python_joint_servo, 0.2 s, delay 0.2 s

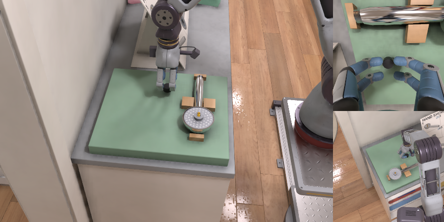R joints 10 24 117 0 39 -101, 758 -85 62, -1 0 -100, -1 100 0, 21, tips 18 -18 131, 18 18 130, -18 18 131, -18 -19 130. Torso joints 391. Camera 686 746 785, 6 -70 -71, -99 -10 2
arm.servo_j([0.179, 0.424, 2.038, -0.003, 0.688, -1.755])
arm.gripper.move(0.021)
arm.move_thumb(0.018, -0.018, 0.131)
arm.move_index(0.018, 0.018, 0.130)
arm.move_middle(-0.018, 0.018, 0.131)
arm.move_ring(-0.018, -0.019, 0.130)
torso.move(0.391)

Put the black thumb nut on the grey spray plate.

arm.servo_j([0.179, 0.463, 2.049, -0.004, 0.639, -1.755])
arm.move_index(0.018, 0.018, 0.131)
arm.move_middle(-0.018, 0.019, 0.130)
